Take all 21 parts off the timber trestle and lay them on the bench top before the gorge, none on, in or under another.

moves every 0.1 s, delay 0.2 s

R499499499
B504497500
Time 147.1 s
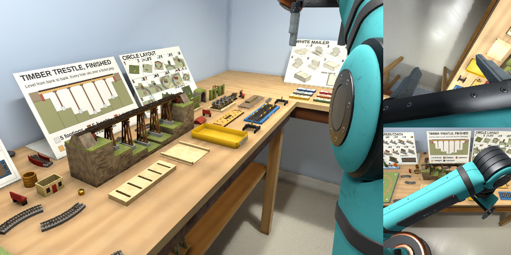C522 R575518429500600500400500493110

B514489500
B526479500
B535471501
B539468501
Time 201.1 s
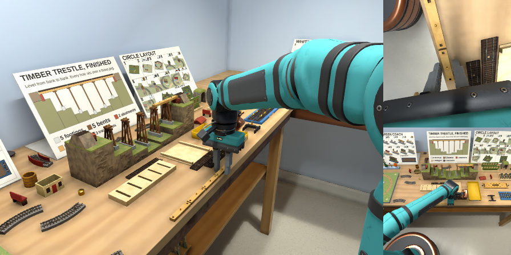C522 R522609434500600500415500553023

R499482502
R495479505
R488475514
R479469525
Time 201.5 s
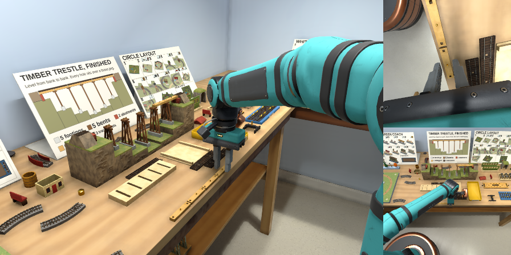C522 R522606434500600500415500553023

R472465534
R468464539
R466463541
R466463542
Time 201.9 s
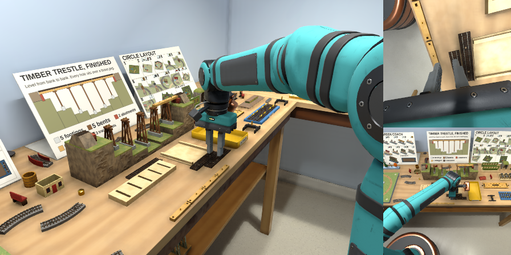C522 R515596442500600500415500553023

R466463542
R466464542
R466464542
R465465543
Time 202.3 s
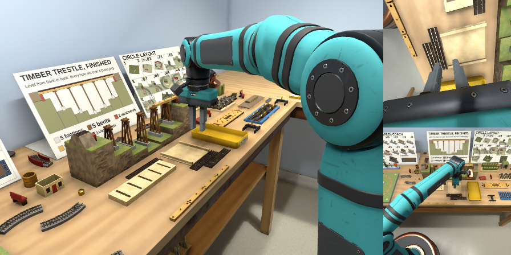C522 R503582457500600500415500553023

R464467544
R464469544
R463473545
R463478546
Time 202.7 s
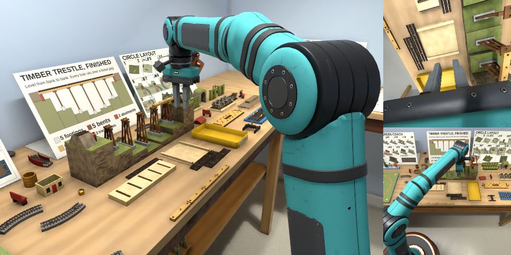C522 R489570473500600500415500553023

R466491543
R473507535
R482522523
R491532511
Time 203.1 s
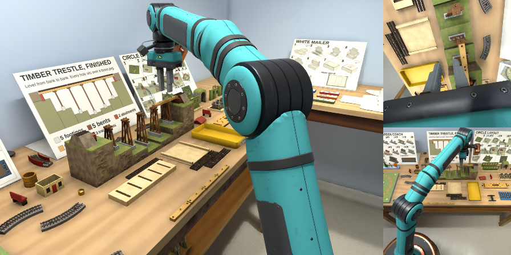C522 R477562488500600500415500553023

R498531503
R501524499
R501513499
hold
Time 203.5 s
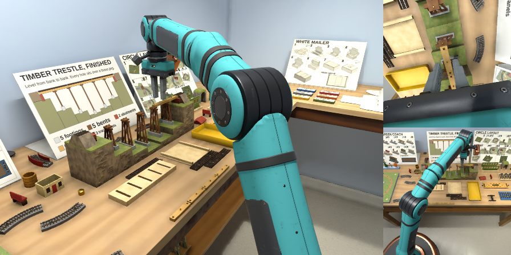C522 R471572496500600500415500553023

hold
R501499499
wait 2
R501498499500500500486
hold
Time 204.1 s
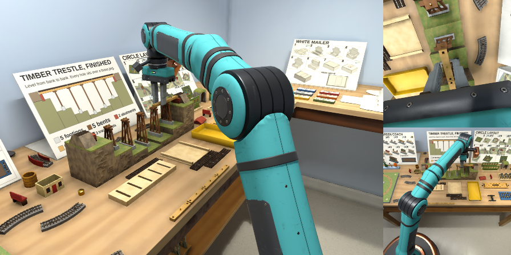C522 R470576496500600500415500553023

hold
hold
R501496499500500501496
R501492499
R502489499
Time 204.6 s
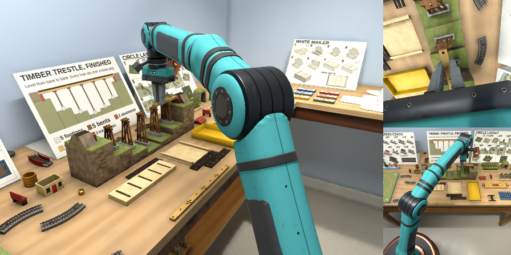C522 R470576496500600500415500553013

R501488499
R501490499
hold
hold
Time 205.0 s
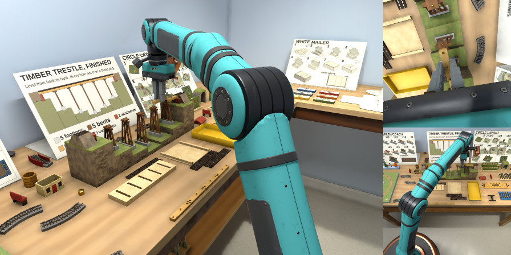C522 R471573496499600500415500553013

hold
R503495497
R508492494
R520495485
R532501475
